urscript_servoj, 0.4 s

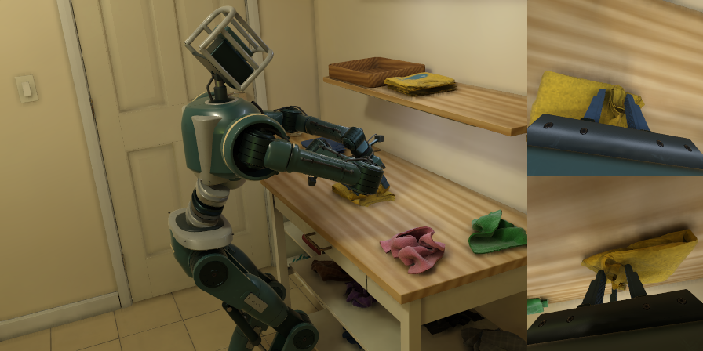R joints 67 19 -90 113 29 -95 92, 452 -12 824, 62 -2 -79, 1 100 -1, 34. L joints 77 11 -90 83 48 -78 -104, 562 -13 825, 50 0 -86, -1 -100 -1, 35. Torso joints 328. Base. Camera -388 -1562 1524, 30 89 -33, 93 -35 -9
servoj([1.1713, 0.3263, -1.5687, 1.9746, 0.5104, -1.6567, 1.6063]) # right
rq_move(176) # right
servoj([1.3367, 0.1861, -1.5729, 1.4473, 0.8337, -1.3580, -1.8091]) # left
rq_move(174) # left
set_torso([0.328])
set_base([0.000, 0.000, 0.0000])

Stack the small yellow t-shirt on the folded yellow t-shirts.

servoj([1.1674, 0.3760, -1.5647, 2.0095, 0.5075, -1.6456, 1.5961]) # right
servoj([1.3360, 0.1443, -1.5726, 1.4149, 0.8312, -1.3649, -1.8021]) # left
set_base([0.000, 0.000, 0.0001])
